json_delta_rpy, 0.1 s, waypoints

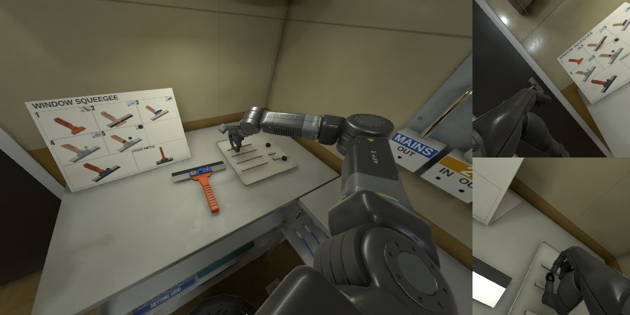R 553 -429 849, -1 -1 -100, 96 -27 0, 8, tips 17 30 107, 18 61 108, 6 44 67, -10 42 59, -22 41 54. L 529 271 960, 52 -4 -85, -85 7 -53, 96, tips 15 12 123, 21 -106 124, 4 -106 125, -13 -107 122, -28 -104 102. Base. Head -39 36. Camera 123 -55 1303, 55 -50 -67, -62 -78 8

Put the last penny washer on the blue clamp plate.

{"right": {"position": {"x": -9.8, "y": 80.6, "z": -0.5}, "rotation": {"roll": 0.1, "pitch": 0.2, "yaw": 7.1}, "grip": 0.00, "thumb": {"thumb_x": -0.6, "thumb_y": 3.4, "thumb_z": -1.7}, "index": {"index_x": 0.9, "index_y": -5.4, "index_z": -2.9}, "middle": {"middle_x": 0.0, "middle_y": 0.8, "middle_z": -1.0}, "ring": {"ring_x": -0.1, "ring_y": 0.9, "ring_z": -1.2}, "little": {"little_x": 0.5, "little_y": -0.1, "little_z": 0.2}}, "left": {"position": {"x": 0.2, "y": -0.1, "z": 0.3}, "rotation": {"roll": -0.7, "pitch": -0.5, "yaw": -0.1}, "thumb": {"thumb_x": 0.0, "thumb_y": -0.1, "thumb_z": 0.0}, "index": {"index_x": 0.0, "index_y": 0.1, "index_z": 0.0}, "middle": {"middle_x": 0.0, "middle_y": 0.1, "middle_z": 0.0}}, "base": {"forward": 0.2, "left": 0.2, "turn_left": 0.0}, "head": {"pan": 0.2, "tilt": -0.1}}
